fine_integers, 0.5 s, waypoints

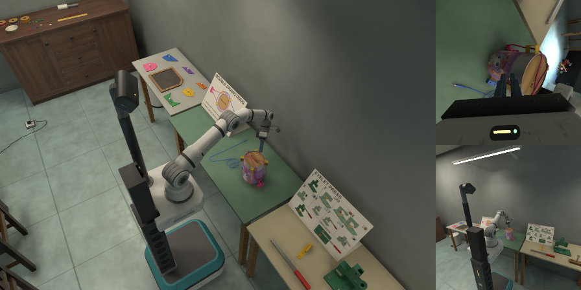R 654 39 177, -46 -46 -76, -54 -53 65, 8. Base. Camera -224 -936 1718, 33 57 -76, 86 -52 -2
65390,3924,17665,22765,-9493,-3444,835,0,0,0

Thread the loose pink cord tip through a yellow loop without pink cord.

65028,3505,17077,22581,-9448,-3511,917,0,1,-1
